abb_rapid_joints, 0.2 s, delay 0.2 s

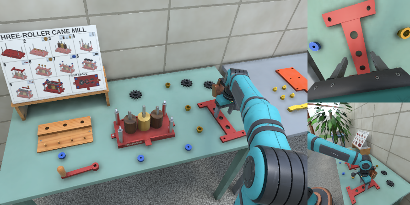R joints 51 3 108 0 69 -30, 444 -470 48, 0 0 -100, 36 93 0, 69. Camera 127 289 869, 51 -47 -72, -65 -76 4
MoveAbsJ [50.8,3.0,108.4,0.0,68.5,-29.9], vmax, fine, tool0;
g_MoveTo 68.6;

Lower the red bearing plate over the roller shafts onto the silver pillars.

MoveAbsJ [50.8,3.3,109.0,-0.2,67.6,-29.9], vmax, fine, tool0;
